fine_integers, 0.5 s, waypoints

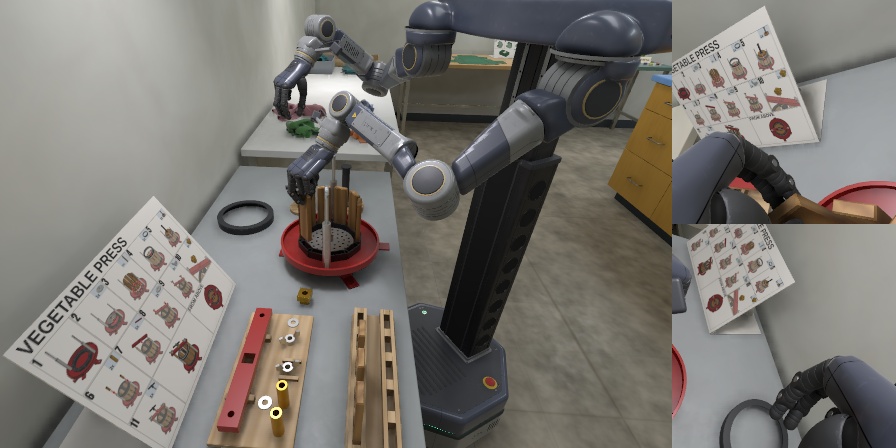R 397 -380 361, 0 0 -100, 97 26 0, 27, tips 15 26 125, 24 68 126, 6 68 125, -10 41 66, -21 39 60. L 465 -144 219, 0 0 -100, -100 -10 0, 7, tips 16 -35 124, 23 -57 125, 7 -56 125, -10 -42 56, -22 -42 51. Base. Camera 755 598 666, -38 -74 -55, -89 45 1
39665,-37988,36084,19162,24880,32,2727,1496,2561,12463,2386,6806,12570,621,6771,12529,-981,4051,6562,-2143,3894,5984,46530,-14441,21934,-23268,21094,23,674,1573,-3464,12390,2343,-5681,12503,699,-5597,12540,-1032,-4226,5608,-2191,-4189,5083,0,0,0

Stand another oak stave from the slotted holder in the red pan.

39683,-37994,36079,19162,24877,28,2744,1509,2581,12468,2384,6801,12572,619,6817,12523,-984,4051,6573,-2081,3931,5906,46555,-14463,21408,-23225,21146,31,0,1673,-5340,11692,2184,-4766,12128,586,-4604,12059,-1054,-4255,5603,-2124,-4107,5122,-13,14,-1
